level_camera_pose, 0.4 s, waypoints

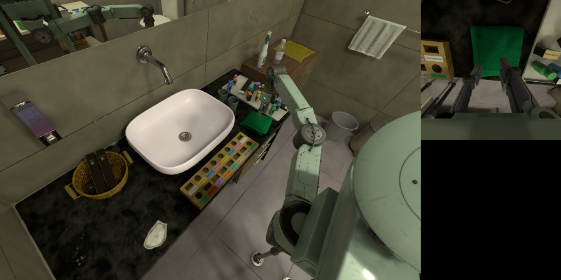R 346 742 815, -1 100 -1, 59 1 81, 36. Base. Camera 864, 6 78 62, 100 -7 0
R587685454499600499559501581036 B500500500

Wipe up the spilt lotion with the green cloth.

R588685457500600500558500581036
